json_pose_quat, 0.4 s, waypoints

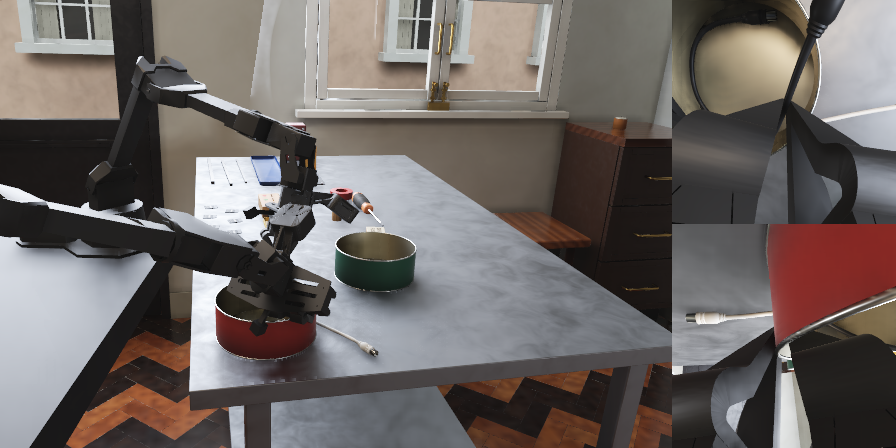R 486 19 51, 42 59 -69, -85 52 -8, 4. L 426 111 77, -19 -23 -95, -17 96 -20, 4. Camera 490 -732 447, 4 95 -32, 100 -3 4
{"right": {"position": [0.486, 0.019, 0.051], "rotation": [0.361, -0.463, 0.793, 0.160], "gripper": 0.004}, "left": {"position": [0.426, 0.111, 0.077], "rotation": [0.103, 0.073, -0.986, 0.112], "gripper": 0.004}}

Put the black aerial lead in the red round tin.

{"right": {"rotation": [0.361, -0.463, 0.793, 0.161], "gripper": 0.000}, "left": {"position": [0.430, 0.093, 0.070], "rotation": [0.022, 0.306, -0.946, 0.110], "gripper": 0.000}}
